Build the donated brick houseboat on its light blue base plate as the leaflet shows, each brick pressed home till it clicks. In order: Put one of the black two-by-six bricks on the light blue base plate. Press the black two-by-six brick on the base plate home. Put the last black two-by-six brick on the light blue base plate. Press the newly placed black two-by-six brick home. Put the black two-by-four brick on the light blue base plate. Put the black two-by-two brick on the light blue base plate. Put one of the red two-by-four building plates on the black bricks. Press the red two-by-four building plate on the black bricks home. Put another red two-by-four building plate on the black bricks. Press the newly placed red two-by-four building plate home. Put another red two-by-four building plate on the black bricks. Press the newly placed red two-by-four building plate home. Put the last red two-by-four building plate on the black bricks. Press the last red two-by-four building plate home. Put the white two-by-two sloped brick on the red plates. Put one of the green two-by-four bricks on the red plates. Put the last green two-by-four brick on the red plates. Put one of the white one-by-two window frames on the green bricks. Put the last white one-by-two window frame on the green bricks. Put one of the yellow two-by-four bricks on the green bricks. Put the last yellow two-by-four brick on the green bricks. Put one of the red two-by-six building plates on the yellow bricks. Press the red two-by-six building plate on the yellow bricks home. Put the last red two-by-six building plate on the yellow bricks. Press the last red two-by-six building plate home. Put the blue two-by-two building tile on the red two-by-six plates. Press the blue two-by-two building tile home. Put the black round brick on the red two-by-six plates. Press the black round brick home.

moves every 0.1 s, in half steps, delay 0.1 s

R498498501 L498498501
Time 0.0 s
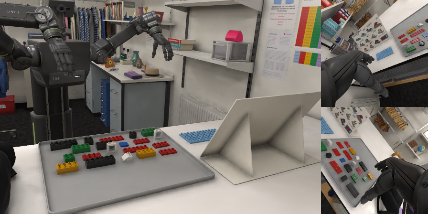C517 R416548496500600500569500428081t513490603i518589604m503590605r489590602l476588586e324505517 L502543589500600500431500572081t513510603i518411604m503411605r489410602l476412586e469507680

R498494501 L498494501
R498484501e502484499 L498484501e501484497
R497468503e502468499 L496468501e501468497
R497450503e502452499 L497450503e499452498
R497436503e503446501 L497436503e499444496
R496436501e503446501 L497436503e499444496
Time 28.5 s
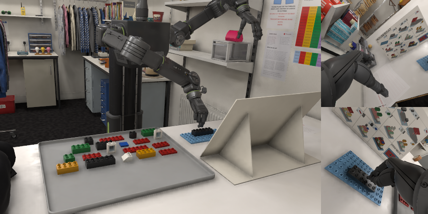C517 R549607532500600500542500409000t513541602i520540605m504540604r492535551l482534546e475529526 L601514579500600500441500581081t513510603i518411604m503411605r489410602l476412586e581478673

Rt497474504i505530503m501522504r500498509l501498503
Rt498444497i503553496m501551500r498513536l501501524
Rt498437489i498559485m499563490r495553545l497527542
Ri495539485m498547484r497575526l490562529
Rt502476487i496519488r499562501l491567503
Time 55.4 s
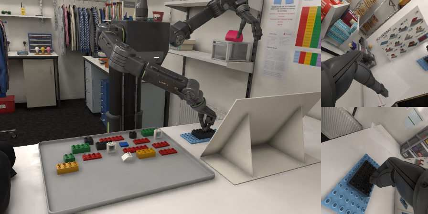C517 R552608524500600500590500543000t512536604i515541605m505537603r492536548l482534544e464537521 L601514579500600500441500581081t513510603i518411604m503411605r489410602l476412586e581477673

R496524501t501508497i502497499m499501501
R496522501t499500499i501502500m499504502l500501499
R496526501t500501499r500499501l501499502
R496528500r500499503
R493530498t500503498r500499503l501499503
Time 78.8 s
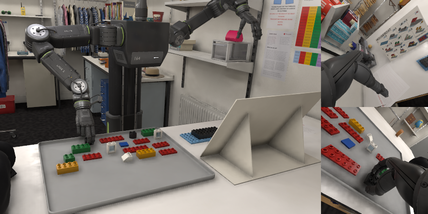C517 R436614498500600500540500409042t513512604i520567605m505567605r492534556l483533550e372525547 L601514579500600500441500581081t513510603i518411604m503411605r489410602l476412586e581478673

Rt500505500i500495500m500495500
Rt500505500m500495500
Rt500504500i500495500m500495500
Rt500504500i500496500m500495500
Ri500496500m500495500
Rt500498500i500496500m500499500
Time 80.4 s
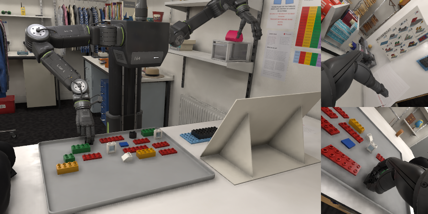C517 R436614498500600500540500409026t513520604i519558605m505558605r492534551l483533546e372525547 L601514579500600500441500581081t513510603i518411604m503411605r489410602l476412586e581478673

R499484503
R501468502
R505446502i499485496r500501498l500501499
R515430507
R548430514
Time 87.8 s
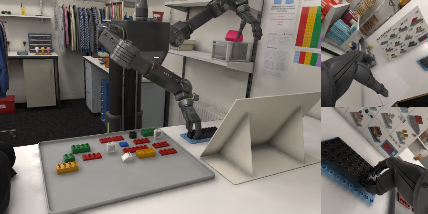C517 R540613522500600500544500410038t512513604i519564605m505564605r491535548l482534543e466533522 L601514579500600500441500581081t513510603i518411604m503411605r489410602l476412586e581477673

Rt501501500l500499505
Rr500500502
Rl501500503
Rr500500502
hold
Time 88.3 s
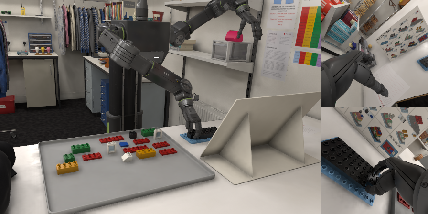C517 R540613522500600500544500410040t513514604i519566605m505565605r491534553l482533550e466533522 L601514579500600500441500581081t513510603i518411604m503411605r489410602l476412586e581477673

Rr500500502
R498498501
R498484501
R498470501r500500501
R496460500
R496462500
R497474499i501499500
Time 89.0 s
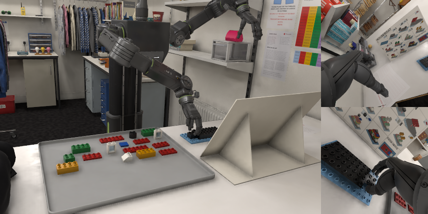C517 R540609522500600500544500410040t513514604i519566605m505565605r491534555l482533550e465531521 L601514579500600500441500581081t513510603i518411604m503411605r489410602l476412586e581477673

R498486501
hold
Ri500499500
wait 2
Rt500497501i499504501m500496499
Rt500490501i497511501m499483490
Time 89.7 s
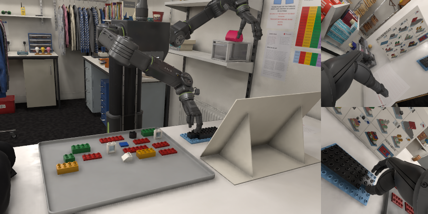C517 R540606522500600500544500410039t513513604i520565605m505565605r491534555l482533550e465529521 L601514579500600500441500581081t513510603i518411604m503411605r489410602l476412586e581477673

Rt500482500i496518500m499476476
Rt500480499i495519498m500478465
Rt500485498i495512497m501488472
hold
Rm500498494
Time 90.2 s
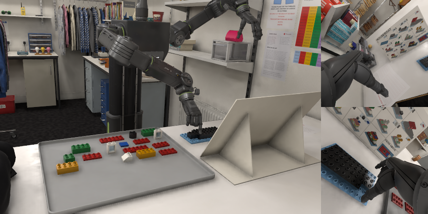C517 R540607522500600500544500410059t513491604i514588604m505537568r491534555l482533550e465529521 L601514579500600500441500581081t513510603i518411604m503411605r489410602l476412586e581477673

Ri500501500m500500496
hold
R496498501t500503501i500494501
R491488499t500508501i500488496
R484476498t500510498i500488493e486478492
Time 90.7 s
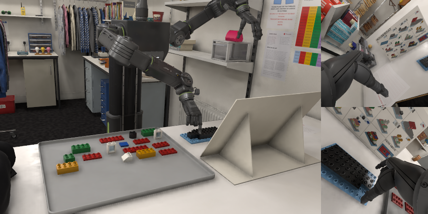C517 R540606522500600500544500410057t513491604i513585605m505536563r491534555l482533550e465529521 L601514579500600500441500581081t513510603i518411604m503411605r489410602l476412586e581477673

R462466491t500511493i500488487e464470484
R438466483t500512487i500489490e445468478
R409474475t500510489i500496495e417474474
R390484469t500509493i500497499e398480475
R378492465t500503497i500497500e387480479
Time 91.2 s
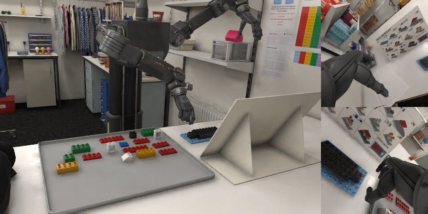C517 R529601519500600500544499410030t513509592i513568592m505536563r491534555l482533550e456524517 L601514579500600500441500581081t513510603i518411604m503411605r489410602l476412586e581477673

R373496465t500503499
R371498466t500503499m500500499
R374502467t501506499i501496499m500500498r500500498l500500499
R381512468t501500500i500499500m500500499r500499500l500500501e382496511
R393522472t500499500i500501500m500500501r500500501e391510518
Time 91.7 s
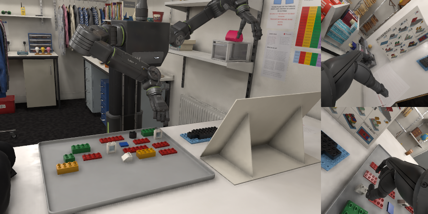C517 R503600511500600500544500410021t513516590i514563591m505536562r491534555l482533549e430521514 L601514579500600500441500581081t513510603i518411604m503411605r489410602l476412586e581478673

R414536477m500500501r500500501l500500501e417524519
R438546483e444530515
R464546490e473526508
R481536496
R492522501
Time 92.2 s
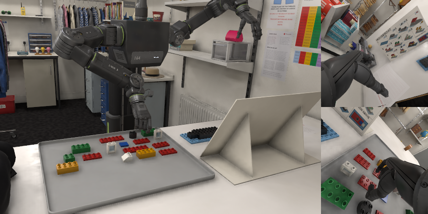C517 R488608507500600500544500410024t513514590i513565591m505536562r492534556l482533550e413525517 L601513579500600500441500581081t513510603i518411604m503411605r489410602l476412586e581477673

R497510503500500500500
R499502503
hold
hold
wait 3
R501498502
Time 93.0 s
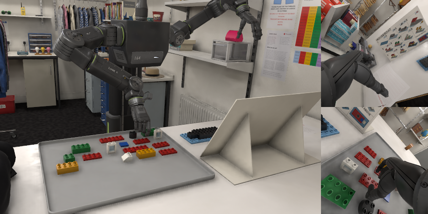C517 R488610507500600500544500410024t513514590i513565591m505536562r492534556l482533550e413527518 L601514579500600500441500581081t513510603i518411604m503411605r489410602l476412586e581477673

hold
hold
hold
R498514501
R496530501500498500500
R496542501
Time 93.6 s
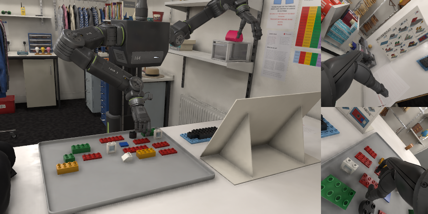C517 R488611507500600500544500410024t513514590i513565591m505536562r492534556l482533550e414527517 L601514579500600500441500581081t513510603i518411604m503411605r489410602l476412586e581477673

R496544501
R498538501
R499528503
R499514503
R499506503
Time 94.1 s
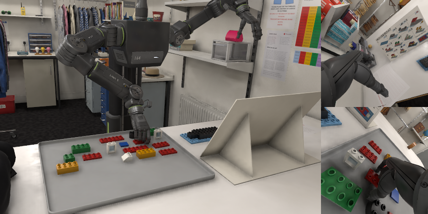C517 R488619507500600500545500411024t513514590i513564591m505536562r492534556l482533550e416532517 L601514579500600500441500581081t513510603i518411604m503411605r489410602l476412586e581477673

hold
Rt500502500i500498501
Rt501504500i501496501
hold
Ri500496501
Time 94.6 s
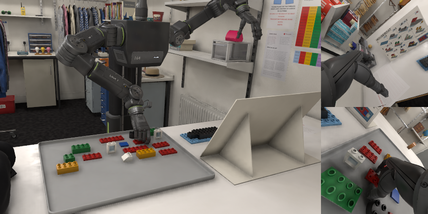C517 R488619507500600500545500411021t514516590i514563590m505536562r492534556l482533550e416532518 L601514579500600500441500581081t513510603i518411604m503411605r489410602l476412586e581477673

Ri500496501
Rt500502500i500496501
R497504503t500500501i500500501
Rt500504499i500495499m500500499r500500499l500500499
Rt501511497i502489497m500500497r500500497l501500498
Rt502515495i503485494
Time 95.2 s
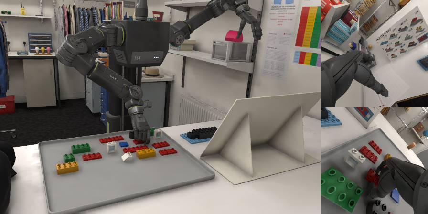C517 R488619507500600500545500411017t514519590i514559590m505536562r492534555l482533550e416532517 L601514579500600500441500581081t513510603i518411604m503411605r489410602l476412586e581477673

Rm500500497l501500498
Rt501517495i502484494m500500497r500500498l501500498
Rt501517495r500500498
Rm500500497r500500498l500500498
hold
